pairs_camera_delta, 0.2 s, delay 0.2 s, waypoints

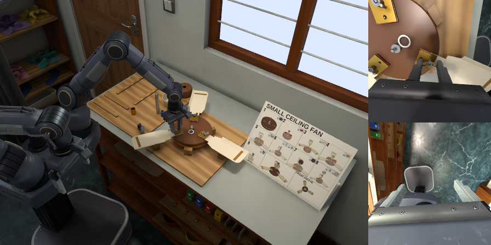R -339 161 991, 1 72 69, -39 64 -66, 110. L -38 29 1546, 1 72 69, -79 43 -44, 32. Base. Camera 1201, -1 -72 -69

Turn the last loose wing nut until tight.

R: position x=+0 y=+0 z=+0 rotation rx=+0.0 ry=+0.0 rz=+0.0 | L: position x=+0 y=-1 z=+1 rotation rx=+0.1 ry=+10.1 rz=+9.5 grip=+12 | base forward=+0 left=+0 turn_left=+0.0
